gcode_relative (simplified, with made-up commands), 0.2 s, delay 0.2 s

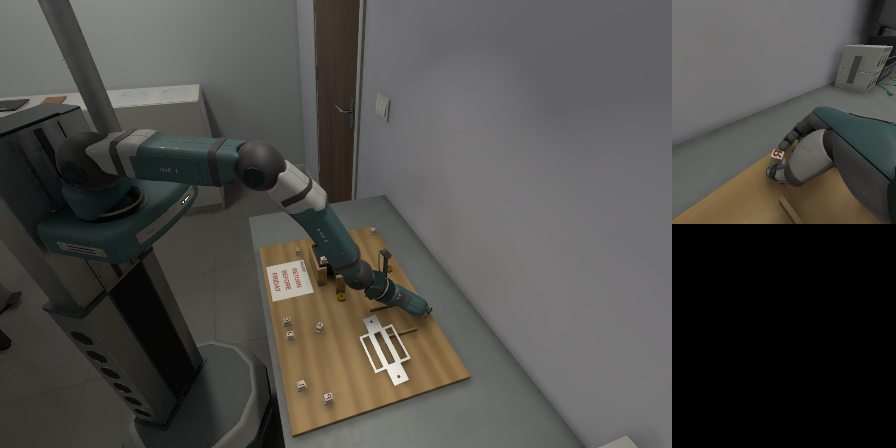R 772 152 34, 33 54 -77, 86 -51 0, 15, tips 15 26 125, 15 68 125, 6 44 74. Base. Camera 667 -475 773, -17 77 -61, 98 22 1

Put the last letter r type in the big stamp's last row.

G91 G1 X-0.2 Y1.1 Z2.2 A-12.6 B3.6 C15.1 S14.5
